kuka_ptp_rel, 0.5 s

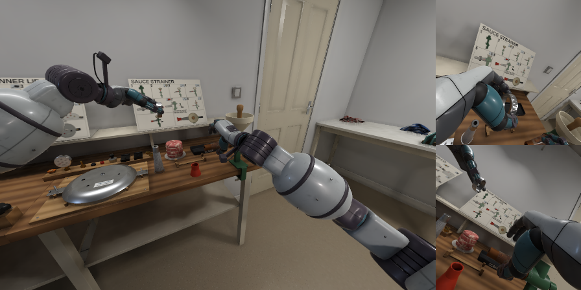R joints 91 37 -45 116 16 -53 45, 861 -36 1032, 70 28 -66, 61 25 75, 76, tips 22 10 153, 30 106 155, 6 107 154. L joints 109 51 -44 100 68 -60 85, 887 197 1169, 31 -80 -51, -93 -36 0, 52, tips 22 -21 153, 30 -94 155, 6 -93 154. Torso joints 280. Base. Head -4 23. Camera 270 -6 1265, 92 -6 -39, -7 -100 0

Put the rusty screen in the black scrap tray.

R: PTP_REL {A1 -0.60, A2 -1.12, A3 -0.25, A4 -1.58, A5 -1.56, A6 0.74, A7 0.01}
R: GRIP(58.4)
R: SET_thumb({thumb_x 0.0, thumb_y 11.0, thumb_z 0.0})
R: SET_index({index_x 0.0, index_y -10.6, index_z 0.8})
R: SET_middle({middle_x 0.0, middle_y -10.7, middle_z 0.0})
L: GRIP(37.7)
